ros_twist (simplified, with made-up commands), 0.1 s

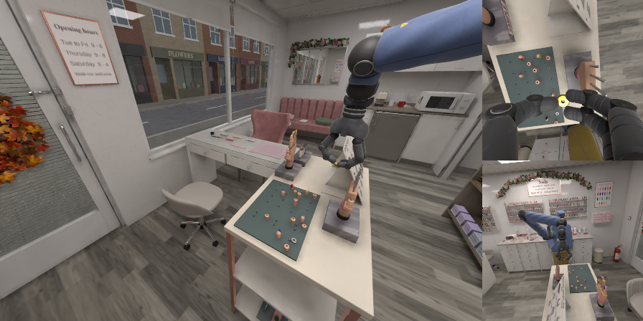R 762 -133 1114, 1 0 -100, -44 -90 -1, 9, tips 0 -18 159, 15 14 160, -15 13 159. Camera 142 26 1412, 83 30 -47, 34 -94 0

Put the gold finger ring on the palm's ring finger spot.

twist: {linear: {x: 0.002, y: -0.088, z: 0.018}, angular: {x: 0.04, y: 0.01, z: 0.74}}
gripper: {position: 0.006}
thumb: {thumb_x: 0.000, thumb_y: 0.000, thumb_z: 0.000}
index: {index_x: 0.000, index_y: 0.000, index_z: 0.000}
middle: {middle_x: 0.000, middle_y: 0.000, middle_z: 0.000}
